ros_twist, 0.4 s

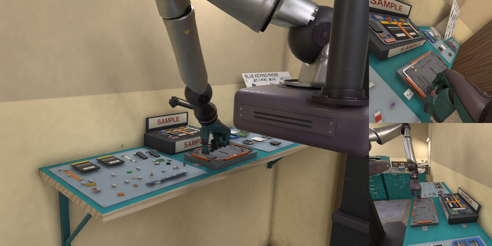R 408 -83 38, 0 0 -100, 22 -97 0, 5, tips 18 32 107, 18 62 108, 7 43 74, -10 40 66, -21 39 60. Base. Camera -255 677 355, 70 -68 -21, -69 -72 3

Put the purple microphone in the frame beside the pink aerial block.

twist: {linear: {x: 0.089, y: 0.114, z: -0.018}, angular: {x: -0.01, y: 0.01, z: 0.54}}
gripper: {position: 0.006}
thumb: {thumb_x: 0.000, thumb_y: 0.000, thumb_z: 0.000}
index: {index_x: 0.000, index_y: 0.000, index_z: 0.000}
middle: {middle_x: 0.000, middle_y: 0.000, middle_z: 0.000}
ring: {ring_x: 0.000, ring_y: 0.000, ring_z: 0.000}
little: {little_x: 0.000, little_y: 0.000, little_z: 0.000}
cmd_vel: {linear: {x: 0.000, y: 0.000}, angular: {z: 0.000}}
